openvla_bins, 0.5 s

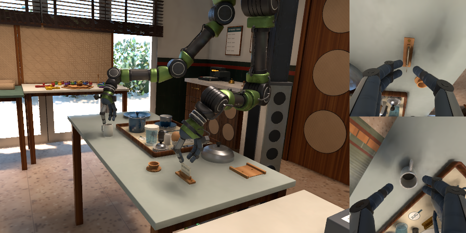R -355 16 1444, -5 97 23, 26 -21 94, 61, tips 0 -39 145, 12 38 147, -12 38 146. L 42 149 985, -15 91 39, -86 8 -50, 21, tips 0 19 146, 12 -18 147, -12 -19 147. Base. Camera 448, 5 -97 -23

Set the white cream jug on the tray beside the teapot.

127 151 134 126 130 128 123 128 128 128 128 128 128 128 128 128 128 128 128 128 128 128 42 128 128 128 128 128 128 128 128 128 128 128 128
